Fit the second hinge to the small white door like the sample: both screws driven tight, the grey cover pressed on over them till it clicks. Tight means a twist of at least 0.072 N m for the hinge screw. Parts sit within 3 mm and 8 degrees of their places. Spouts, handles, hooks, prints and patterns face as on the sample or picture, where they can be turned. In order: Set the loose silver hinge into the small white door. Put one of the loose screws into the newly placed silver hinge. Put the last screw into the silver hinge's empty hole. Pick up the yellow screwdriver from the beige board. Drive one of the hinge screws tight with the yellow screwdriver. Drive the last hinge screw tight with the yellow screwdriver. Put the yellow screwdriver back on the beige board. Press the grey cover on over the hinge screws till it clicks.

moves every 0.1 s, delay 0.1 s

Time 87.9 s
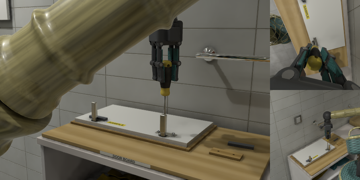C512 R521534453501600500587499549031e538464335

R509500497499449500500e512520496
R508499498499450500500e511519497
R507499498499449500500e510517498
R507500499499450500500e509516499
R506500499499449500500e508515500
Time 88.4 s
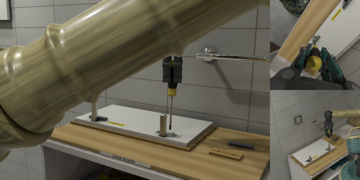C512 R526534451501600500510500599031e545475333

R505500500500449500500e507514500
R503499501500449500500e506512501
R501499501499448499500
R500500501499447499500
R499500501499450500500e506512503
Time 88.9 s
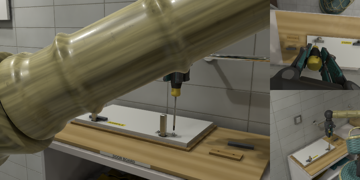C512 R528534451502600500424501565031e549482333

R499500501499459500500
R499499502500470500500
R498499501500484500500
R498499500500495500500
hold
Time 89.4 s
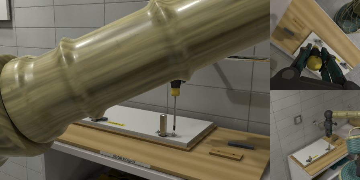C512 R528534452501600500401501514031e550486335

hold
hold
R500499499500501501500
hold
hold
hold
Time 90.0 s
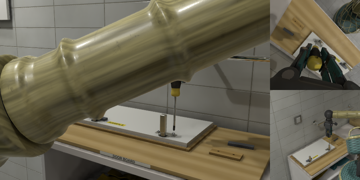C512 R529534452500600500401500515031e551486334

hold
R499504500499502500500
R499509500499505500500
R500507500500514500500
R500502499501525500500
R501502498500538500500e498497497
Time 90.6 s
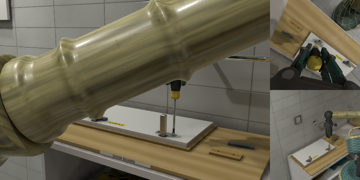C512 R528536451500600500404500530031e551486334

R501502498500548500500
R501502498500552500500
R500502497500554500500e496491496
R500502498500554500500
R499502498499554500500
